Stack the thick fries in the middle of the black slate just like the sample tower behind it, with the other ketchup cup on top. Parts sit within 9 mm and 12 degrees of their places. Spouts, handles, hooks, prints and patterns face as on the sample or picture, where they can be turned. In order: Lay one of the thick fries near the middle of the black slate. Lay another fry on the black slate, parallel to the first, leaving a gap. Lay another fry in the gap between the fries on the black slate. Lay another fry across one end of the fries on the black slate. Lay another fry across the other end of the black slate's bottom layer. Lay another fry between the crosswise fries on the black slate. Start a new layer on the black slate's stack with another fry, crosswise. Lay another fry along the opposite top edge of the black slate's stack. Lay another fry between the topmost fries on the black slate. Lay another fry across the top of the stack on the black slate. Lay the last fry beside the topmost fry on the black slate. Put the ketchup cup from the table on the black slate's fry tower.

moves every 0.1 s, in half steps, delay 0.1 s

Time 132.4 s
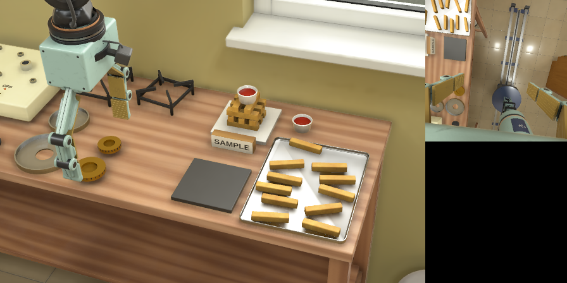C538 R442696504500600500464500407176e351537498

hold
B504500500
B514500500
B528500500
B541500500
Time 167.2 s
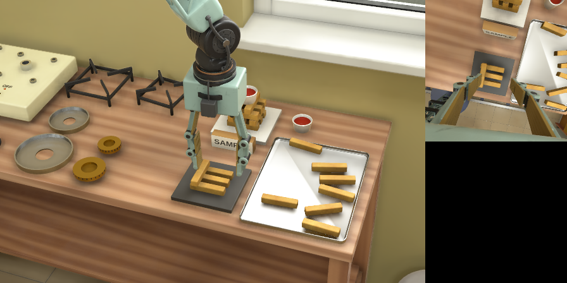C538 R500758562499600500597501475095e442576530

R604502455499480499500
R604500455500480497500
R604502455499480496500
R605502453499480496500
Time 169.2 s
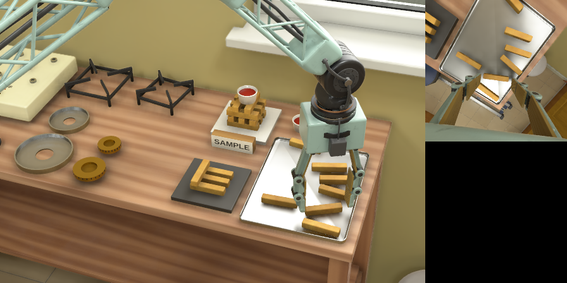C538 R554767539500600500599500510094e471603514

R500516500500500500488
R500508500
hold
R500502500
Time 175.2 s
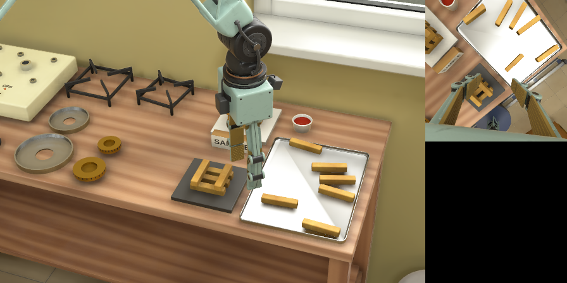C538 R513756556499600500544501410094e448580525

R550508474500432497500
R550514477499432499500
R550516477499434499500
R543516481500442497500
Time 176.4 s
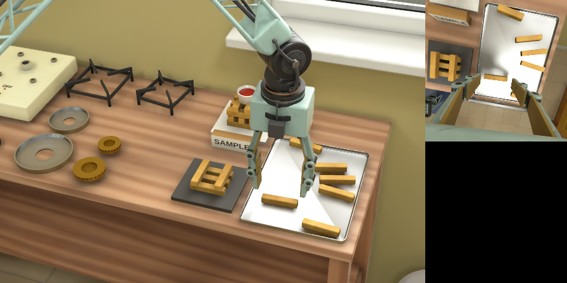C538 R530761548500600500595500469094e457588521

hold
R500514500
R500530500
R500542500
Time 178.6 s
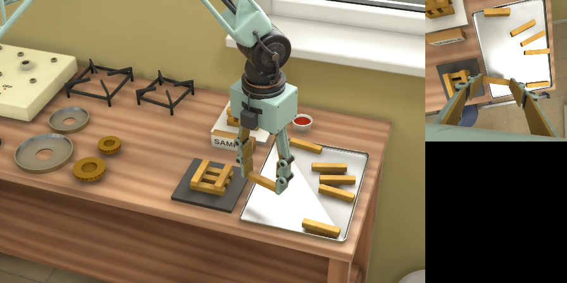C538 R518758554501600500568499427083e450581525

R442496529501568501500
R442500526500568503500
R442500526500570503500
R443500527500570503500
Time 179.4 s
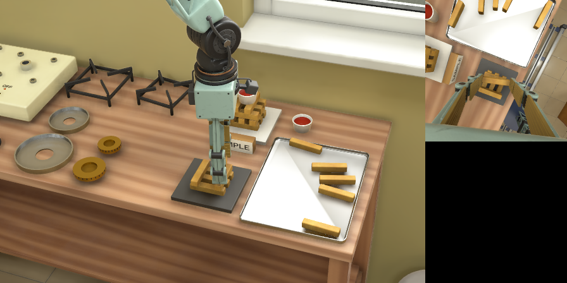C538 R494758565501600500478500402083e438574533

R476500512500530503500
R487500504501516501500
R496498501
hold
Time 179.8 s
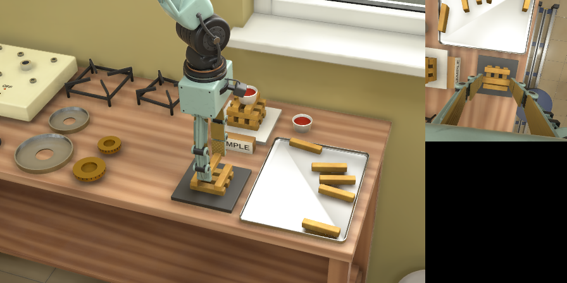C538 R491758566501600500464500407083e436573534

hold
hold
R500512500
R500522500
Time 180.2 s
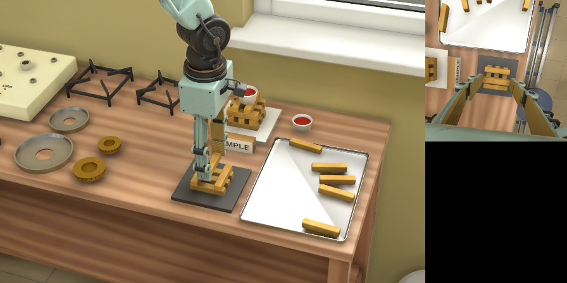C538 R491758566500600500464500407083e437574534

R500530500
R500528500
R500522500
R500514500500500500511
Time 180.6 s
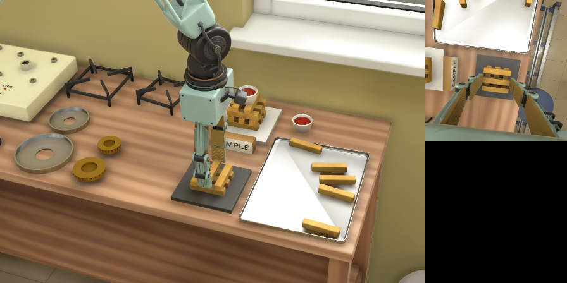C538 R491764566500600500464500407083e440577536

R499504499
R500502500
hold
hold
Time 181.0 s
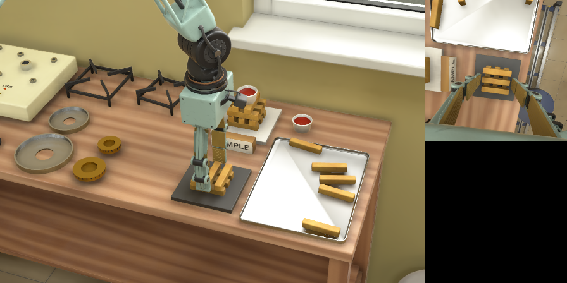C538 R491765566500600500464500407094e440578536

hold
R500494500
R500488500
R500478500
R504474501500498500500
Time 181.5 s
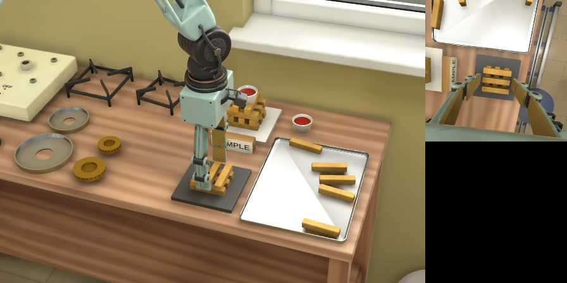C538 R491763566500600500464500407094e439576536

R515474504499490501500
R534480509499478501500
R559488518500462500500
R580494525500450500500
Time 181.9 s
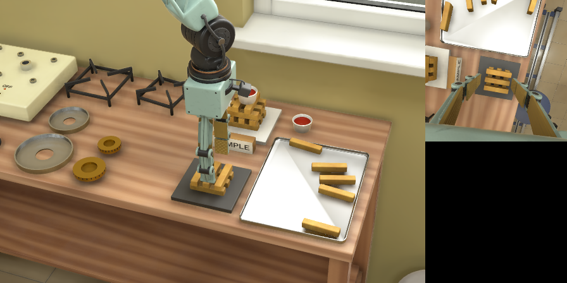C538 R496758568500600500474500403094e440576535

R594500534500442500500
R600502540500438500500
R598502544501436499500
R598502549503434497500
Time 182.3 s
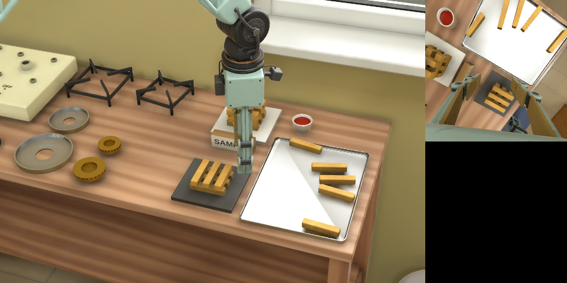C538 R515757575498600499517499401094e449587537

R595502552504434496500
R594504556503436494500
R591510559501436496500
R585514562501438496500
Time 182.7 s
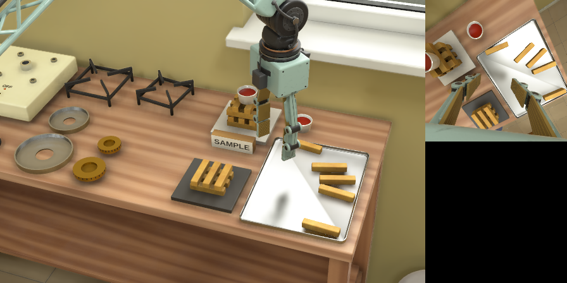C538 R534758585498600499559501420094e457601543

R576516558503444494500
R559514549503456494500
R538512533503472494500
R520510517504486496500
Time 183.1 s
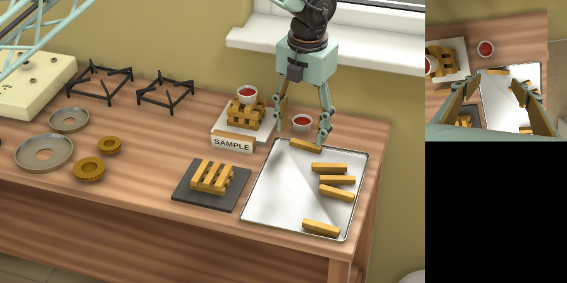C538 R548760596498600499585501447094e463614548

R506504506
hold
R499500501500500497500
R500500500
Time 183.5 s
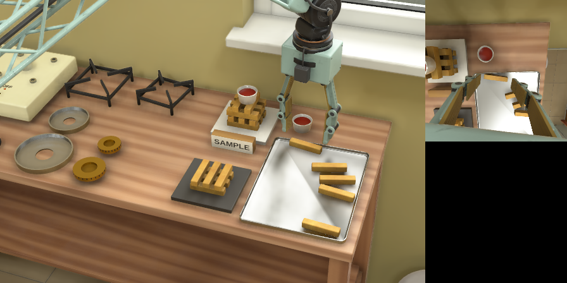C538 R550761597499600500586501450094e463614548

hold
R500502500
R500512500
R500526500
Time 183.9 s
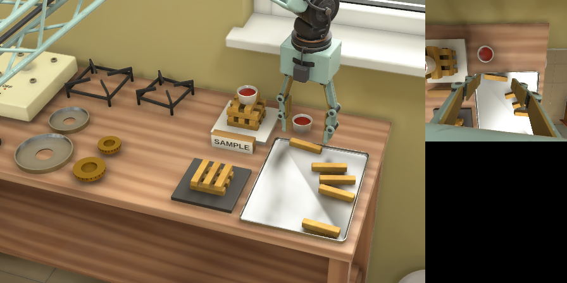C538 R550762598500600500587500450094e463615548

R500534500
R500534500
R500526500
R500516500500500500488
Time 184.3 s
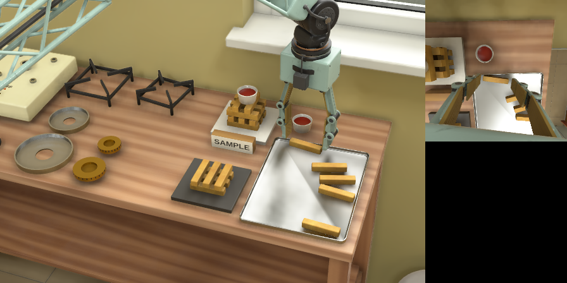C538 R550768597500600500587500450094e465619549

R500508500
hold
hold
hold
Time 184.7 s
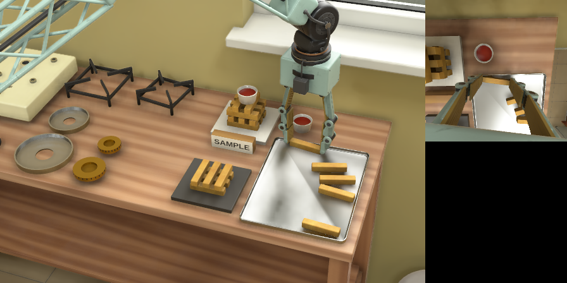C538 R550770597500600500587500450083e465619549

hold
R500496500
R500488500
R496474499
R486464494
R466458485500498500500
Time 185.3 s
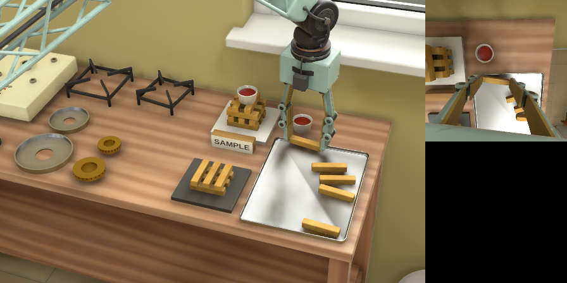C538 R549765597500600500587500450083e463615548

R445454475500496500500
R423452466500494500500
R409454461500492503500
R403462458499492504500
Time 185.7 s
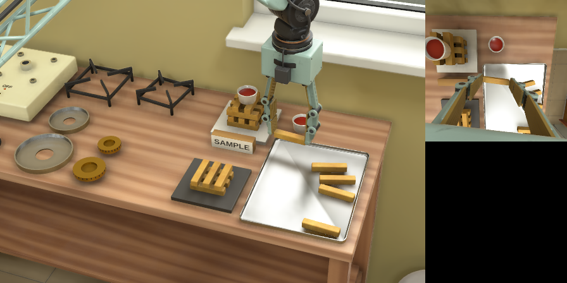C538 R534756591502600501589499453083e454597544

R402472456499492504500
R399484456499492504500
R399494456497492506500
R400498458497492506500
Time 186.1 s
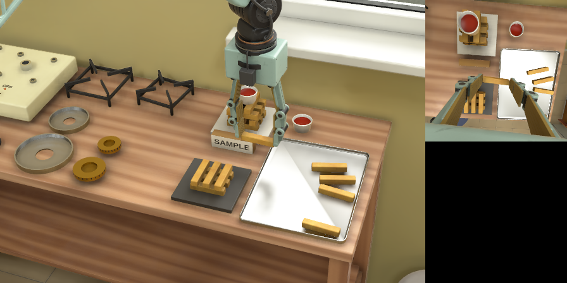C538 R514752582502600501591499459083e443582539

R403500460497492506500
R414500463497492503500
R433500471
R456502481497498506500
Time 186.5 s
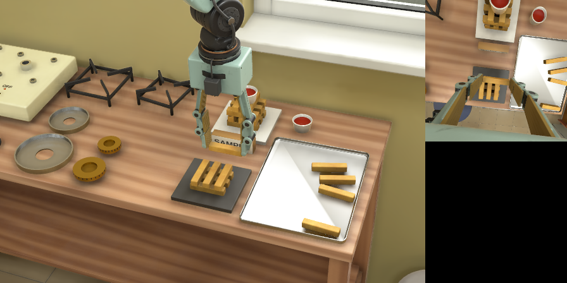C538 R496752574502600501593498463083e435573536

R477500491497498506500
hold
R499500499
hold
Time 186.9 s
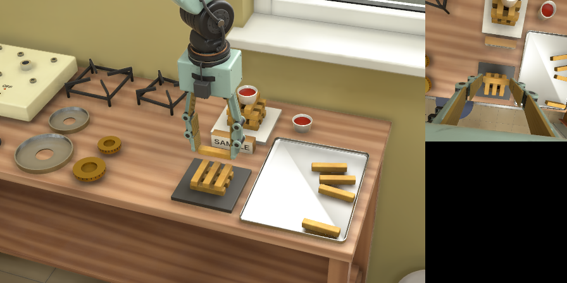C538 R493752573500600500593500464083e434572536

hold
R500510500
R500522500
R500530500
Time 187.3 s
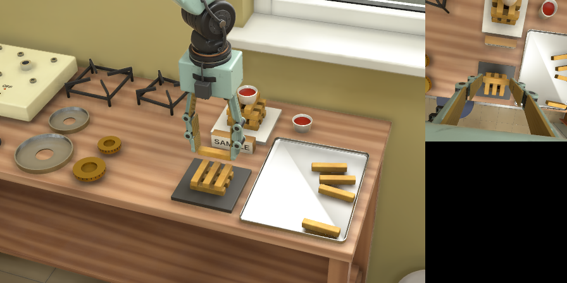C538 R493754573500600500593500464083e435574537

R500528500
R500522500
R500516500501500499511
hold
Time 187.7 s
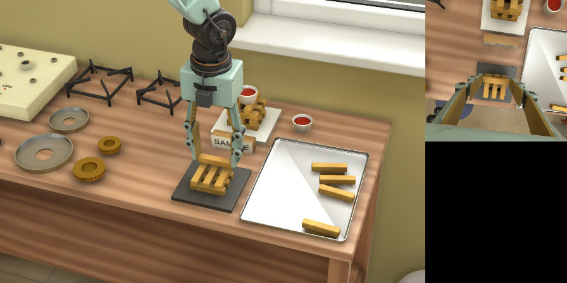C538 R493759573500600500593500464083e438577538

R500500500
hold
hold
hold
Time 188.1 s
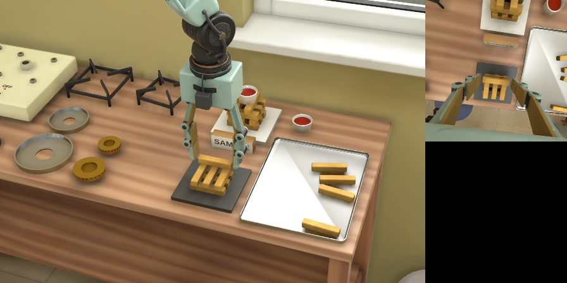C538 R493759573500600500593500464094e438576538

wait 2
R500494500
R500488500
R500478500
R504474501
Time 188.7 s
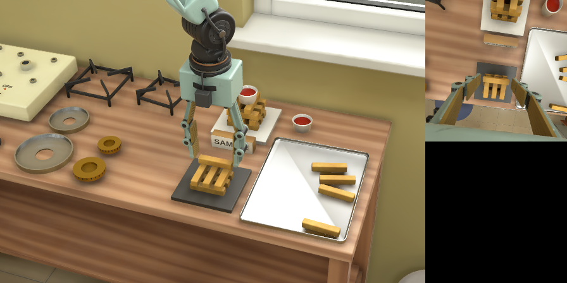C538 R494757573500600500593500464095e437575537

R517474500499498501500
R537478501499496501500
R564488502500492500500
R586494505500490500500
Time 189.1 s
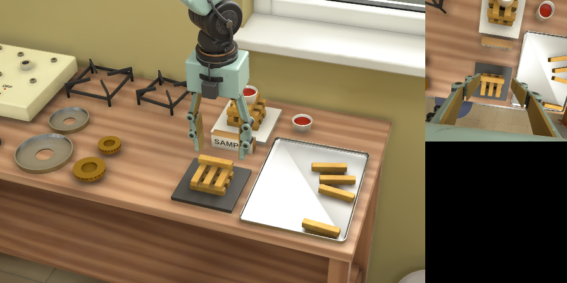C538 R501752573500600500594500467095e438575536

R600502506500488500500
R609506506500488500500
R610510504501488499500
R612516506501488496500
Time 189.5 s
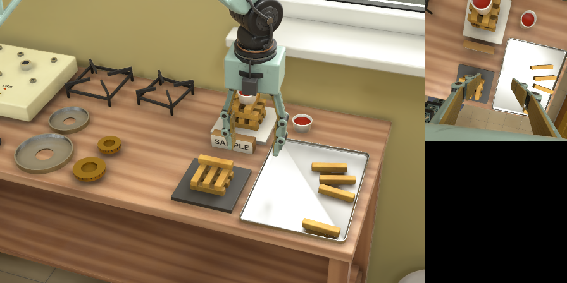C538 R522753574498600500597502475094e449586535

R610522504501488496500
R610522504501486496500
R612526506501486496500
R607524504500488494500
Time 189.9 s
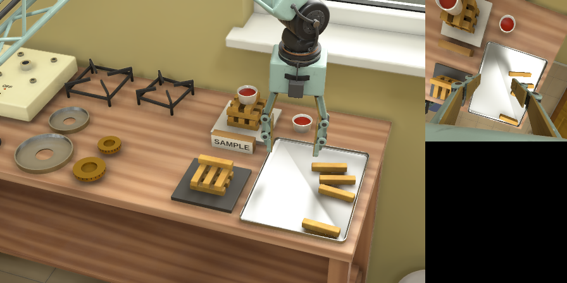C538 R545757575497600500599503485095e462602535

R593524504502490493500
R576520504502492493500
R549516502503494494500
R527510502
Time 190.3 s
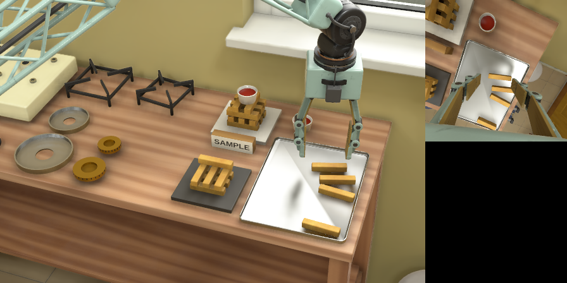C538 R561761576498600500600502491095e470615535

R510506502
hold
hold
hold
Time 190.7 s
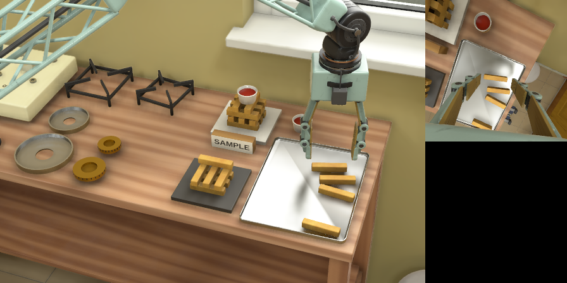C538 R562762576499600500600501491094e470616535

hold
hold
R500514500
R500528500
R500540500
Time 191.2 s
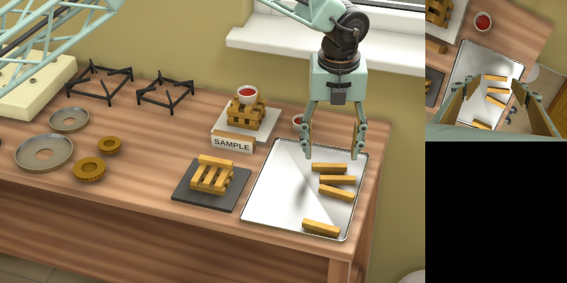C538 R562763576500600500600500491094e471617535

R500540500
R500532500
R500520500499500499488
R500506500
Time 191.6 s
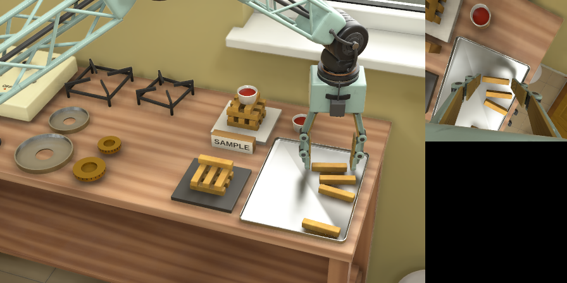C538 R562771576499600500600501491095e472621536

hold
R500502500
R500502500
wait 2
R500496500
R500488500
